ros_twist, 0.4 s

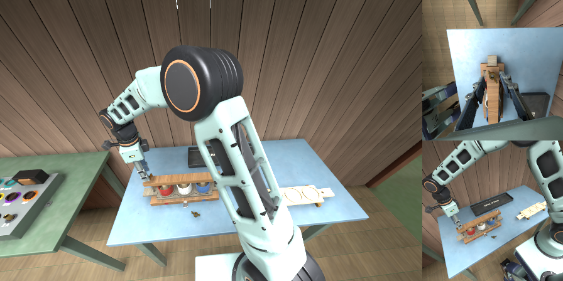R 404 375 192, 0 0 -100, 97 26 0, 41. Base. Camera 3 128 718, 74 -6 -67, -8 -100 0

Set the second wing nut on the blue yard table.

twist: {linear: {x: 0.002, y: 0.002, z: -0.054}, angular: {x: 0.00, y: 0.00, z: -0.07}}
gripper: {position: 0.041}
cmd_vel: {linear: {x: 0.000, y: 0.000}, angular: {z: 0.000}}
